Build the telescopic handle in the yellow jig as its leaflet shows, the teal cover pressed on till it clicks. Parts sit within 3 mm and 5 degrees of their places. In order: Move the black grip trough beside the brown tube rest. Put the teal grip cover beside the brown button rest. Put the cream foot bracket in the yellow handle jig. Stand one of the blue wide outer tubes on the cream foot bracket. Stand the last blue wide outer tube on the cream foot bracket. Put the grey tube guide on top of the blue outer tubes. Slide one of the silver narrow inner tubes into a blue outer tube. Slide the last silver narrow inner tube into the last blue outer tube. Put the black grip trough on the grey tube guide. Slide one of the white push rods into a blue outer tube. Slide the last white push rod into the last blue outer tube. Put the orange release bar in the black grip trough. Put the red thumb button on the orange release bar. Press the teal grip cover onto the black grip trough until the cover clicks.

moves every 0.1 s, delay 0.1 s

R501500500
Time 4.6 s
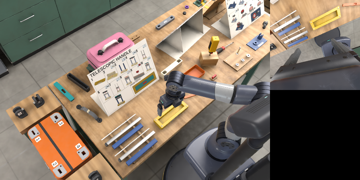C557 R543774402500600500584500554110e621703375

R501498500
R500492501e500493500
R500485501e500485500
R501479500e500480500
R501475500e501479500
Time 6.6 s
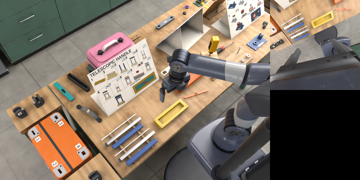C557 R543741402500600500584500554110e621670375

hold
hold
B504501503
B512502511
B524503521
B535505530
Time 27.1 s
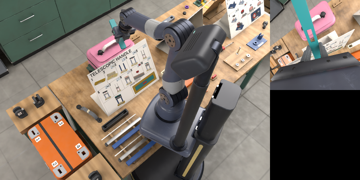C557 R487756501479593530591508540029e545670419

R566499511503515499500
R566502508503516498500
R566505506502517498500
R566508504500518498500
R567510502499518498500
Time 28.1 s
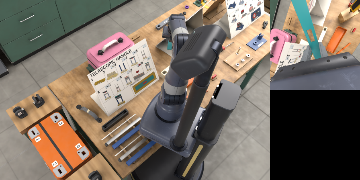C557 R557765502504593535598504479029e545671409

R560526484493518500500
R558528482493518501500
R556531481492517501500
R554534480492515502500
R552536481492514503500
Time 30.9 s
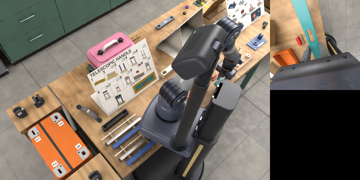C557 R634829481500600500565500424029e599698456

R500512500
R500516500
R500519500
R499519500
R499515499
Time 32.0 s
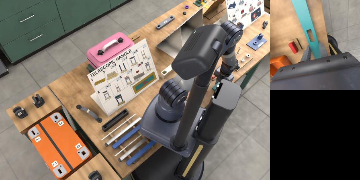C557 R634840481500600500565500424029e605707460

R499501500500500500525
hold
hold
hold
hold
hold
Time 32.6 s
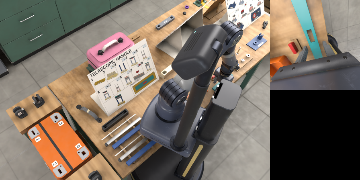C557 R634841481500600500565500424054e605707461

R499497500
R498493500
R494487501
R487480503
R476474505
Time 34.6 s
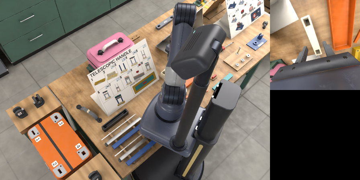C557 R558818511500600500566500425054e553687470

hold
hold
hold
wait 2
R501500499
hold
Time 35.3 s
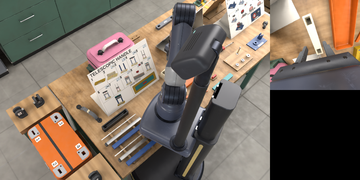C557 R558818511500600500566500425054e553687470

hold
hold
R501503500
R502507501501499500500
R503512502
R504516502500498499500
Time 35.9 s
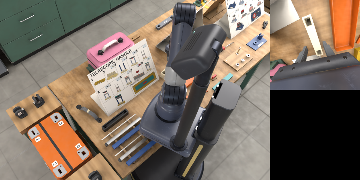C557 R559821511500600500567501425054e553689472

R504518503
R503519502500499500500
R502518501
R500516500
R500513500
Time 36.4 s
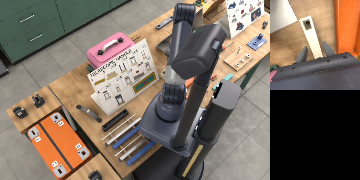C557 R560831513500600500568500427054e555696480

R500511499
R500508499
R500505499
R500502500
hold
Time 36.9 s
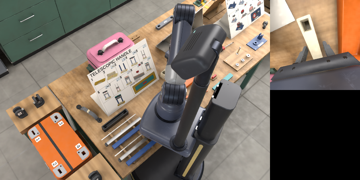C557 R560835513500600500568500427054e556699483

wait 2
R499500499500500500460
R499500499500500500460
R500500499500500500460
R500499500501500500460
R500499500501500500464
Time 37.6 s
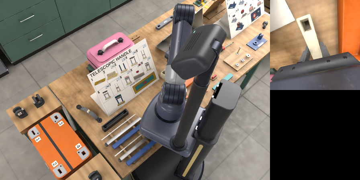C557 R560835513500600501568501427033e556699483

hold
R500498499
R500494499
R500488497
R501480494
R500473486
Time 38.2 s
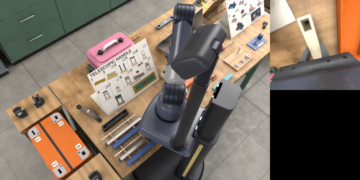C557 R560832512500600501568501427033e555695479

R497469476
R489469469
R479473464
R469478463499500500500
R460484466
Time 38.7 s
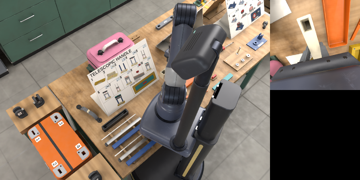C557 R554817497500600501568501427033e549681460

R456489471
R459493476
R468496481
R478497487
R488498493
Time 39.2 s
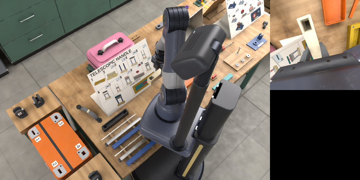C557 R534812483501600501568500427033e540676450

R495499497
hold
hold
hold
B496501498
B488504494
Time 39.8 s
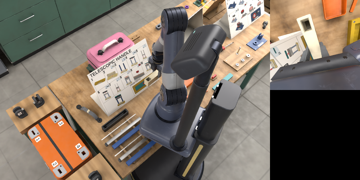C557 R532812482500600501568500427033e540676449

B478507490
B470509486
B462511482
B455513478
B448516476
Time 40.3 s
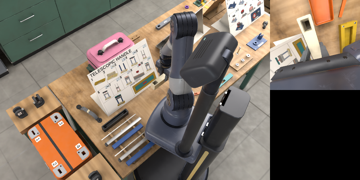C557 R547812472500600500564500423033e555676437

B444518473
B440519471
B437520470
B434521469
B433521468
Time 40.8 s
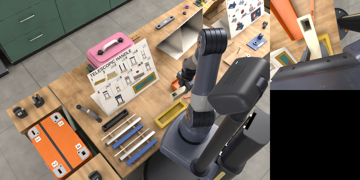C557 R579812445500600500555500416033e581676411

B434520468
B436520469
B440519471
B443518472
B448516475
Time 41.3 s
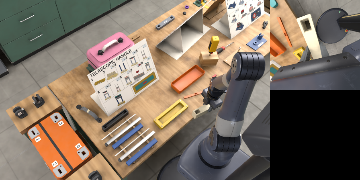C557 R605812418500600501545500411033e605676382

B454514478
B461512481
B469509485
B478506490
B486504494
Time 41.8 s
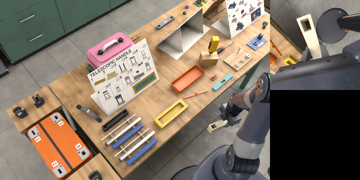C557 R622812397500600501539501408033e617676365

hold
hold
hold
hold
hold
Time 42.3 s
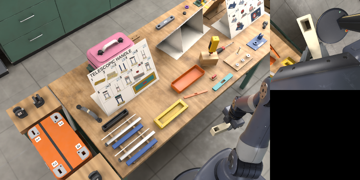C557 R622812396500600501538500408033e617676363

R493500502500499500500
R484501504500498500500
R471502508500496500500
R459502511500495500500
R448503512500493500500
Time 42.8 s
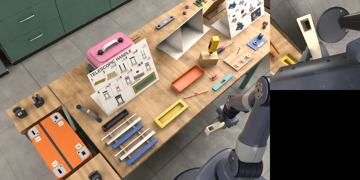C557 R611813400501600500543500410033e611677366

R440504513500492501500
R436504514500492501500
R435504514500492501500
R436504514500492501500
R438503514500492501500
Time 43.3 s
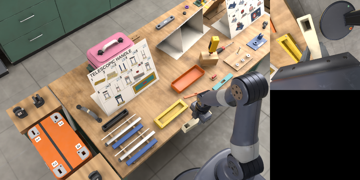C557 R577815407501600500556500417033e593682372

R444503511500493501500
R452503509500494501500
R465502506500495501500
R478501504500497501500
R490500502
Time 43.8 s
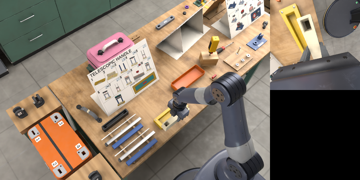C557 R554816411501600500564500423033e581688374

hold
hold
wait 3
R502498500
hold
hold
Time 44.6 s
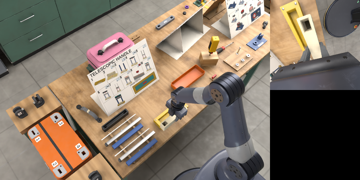C557 R554816412500600500564500423033e581688374

hold
R501501504
R501503508
R500506515500499500500
R500508521
R500510526
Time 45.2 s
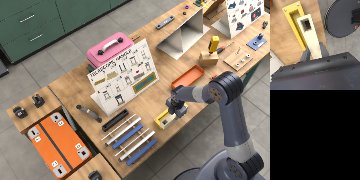C557 R554818417500600500565500424033e580691379

R501511527
R501512523
R501513517
R501512509
R501512504
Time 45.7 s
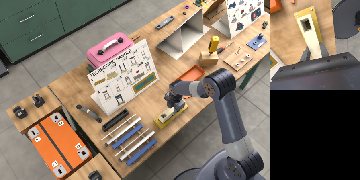C557 R554826429500600500565500424033e578699387

R500511500
R500510499
R501509499
R501509500
R501507500
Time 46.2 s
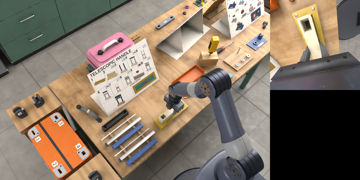C557 R554832429500600500565500424033e577703390

R501506499
R501504499
R500502500
hold
hold
R501502499500500500513
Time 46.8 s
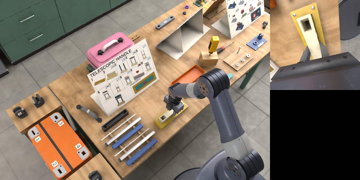C557 R554833429500600500565500424033e576704391

hold
R500502500
hold
R501497500
R501493499
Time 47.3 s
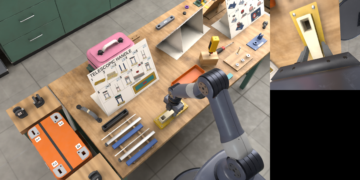C557 R554834429500600500565500424046e576704391

R499487497500500501500
R496482494499500502500
R490478487497500503500
R483476477495500505500
R475478466492500509500
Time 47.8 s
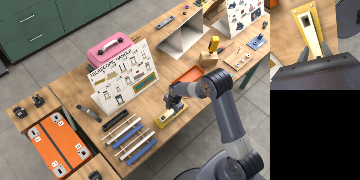C557 R550825425497600497565500424046e578697385

R468483457490500512500
R463488450489500513500
R461493448488500513500
R460497447487500514500
R461501448487500515500
